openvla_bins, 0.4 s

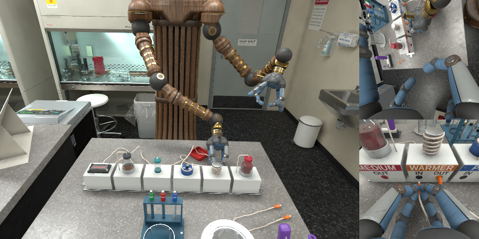R 211 254 1161, -3 89 -46, -71 31 63, 5, tips 0 -12 179, 12 0 179, 1 13 181, -13 -1 180. L 464 -75 1161, -32 95 5, -52 -22 83, 35, tips 0 27 163, 146 0 158, 0 -27 163, -146 0 157. Base. Camera 812, 2 -88 -47

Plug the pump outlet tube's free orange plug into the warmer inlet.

128 132 122 110 128 128 0 128 128 128 128 128 128 128 127 128 129 127 128 128 128 128 128 128 128 45 128 128 128 128 128 128 128 128 128 128 128 128 128 128 128
